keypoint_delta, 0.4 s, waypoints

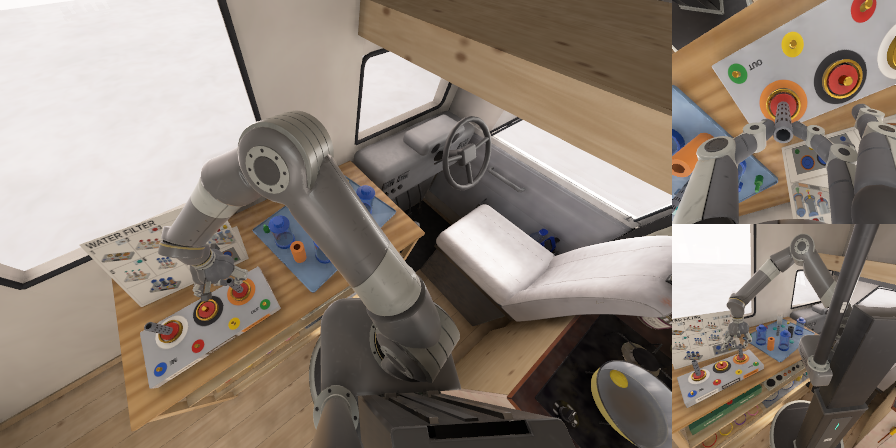R -360 743 254, 0 100 0, -99 0 -10, 19, tips 0 -23 176, 30 97 176, 0 19 178, -30 96 176. Base. Camera 897, 0 84 55, 100 0 0

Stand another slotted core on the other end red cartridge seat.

R500500500505500501496500500t500498500i500500500m500502500r500500500 B500500500
